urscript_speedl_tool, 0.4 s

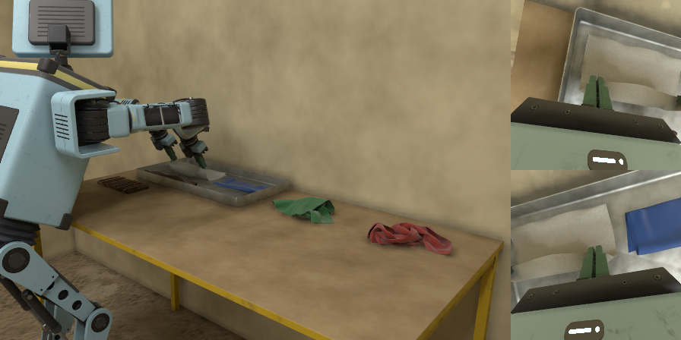R -215 497 1944, 33 86 39, 76 0 -65, 3. L -357 495 2065, 33 86 38, 76 0 -65, 2. Base. Camera 1366, 0 26 97, 100 -1 0

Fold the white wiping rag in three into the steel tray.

speedl(in_tool([0.036, 0.003, 0.019, -0.01, 0.00, 0.01]), a=5) # right
rq_move(243) # right
speedl(in_tool([0.036, 0.002, 0.022, 0.00, 0.01, 0.00]), a=5) # left
rq_move(255) # left
set_base([0.000, 0.000, 0.000])
